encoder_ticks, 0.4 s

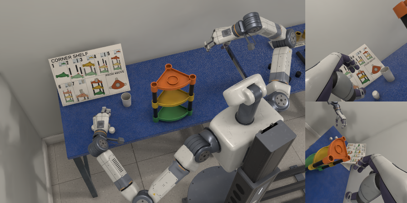R joints 113 45 -53 112 106 -88 3, 409 -111 477, 36 0 -93, 34 93 13, 60, tips 15 9 124, 24 84 125, 7 84 125, -10 40 66, -21 39 59. L joints -16 58 41 103 113 -55 -42, 491 464 224, 54 -37 -76, -67 35 -65, 48, tips 15 -15 124, 24 -78 125, 6 -79 125, -10 -40 66, -21 -39 60. Torso joints 553. Base. Camera -434 703 1632, 51 -28 -81, -52 -86 -3
3331,2565,1450,3323,3249,1049,2087,60,15,9,124,24,84,125,7,84,125,-10,40,66,-21,39,59,1870,2713,2517,3220,3336,1421,1571,48,15,-15,124,24,-78,125,6,-79,125,-10,-40,66,-21,-39,60,553,0,0,2048

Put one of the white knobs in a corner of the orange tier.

3332,2565,1450,3321,3249,1045,2086,60,15,9,124,24,85,125,7,84,125,-10,40,66,-21,39,59,2055,2784,2257,3070,3392,1284,1236,48,15,-15,124,24,-79,125,6,-79,125,-10,-40,67,-21,-39,60,553,0,0,2048
